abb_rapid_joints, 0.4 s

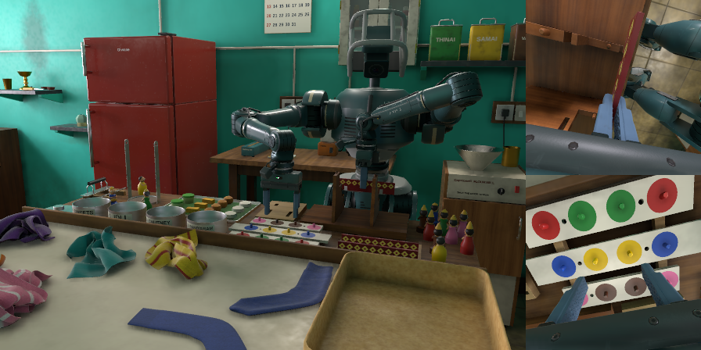R joints 87 36 -91 82 -92 86 -133, 532 -194 80, 0 0 -100, -1 -100 0, 76. L joints 112 12 -107 128 100 -68 21, 256 6 115, 0 -1 -100, -100 1 0, 5. Torso joints 328. Base. Camera 1738 170 475, -92 -32 -22, -33 94 1
T_ROB_R: MoveAbsJ [86.7,36.4,-91.3,82.5,-92.1,86.5,-133.4], vmax, fine, tool0;
T_ROB_R: g_MoveTo 76.0;
T_ROB_L: MoveAbsJ [111.8,12.2,-106.5,128.1,100.3,-67.8,20.5], vmax, fine, tool0;
T_ROB_L: g_MoveTo 5.1;
Set_torso [327.8];
Set_base [0.0,0.0,0.0];

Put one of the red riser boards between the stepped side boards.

T_ROB_L: MoveAbsJ [111.3,10.7,-107.0,127.1,99.3,-67.6,21.1], vmax, fine, tool0;
T_ROB_L: g_MoveTo 0.0;
Set_base [-0.1,-0.2,0.0];
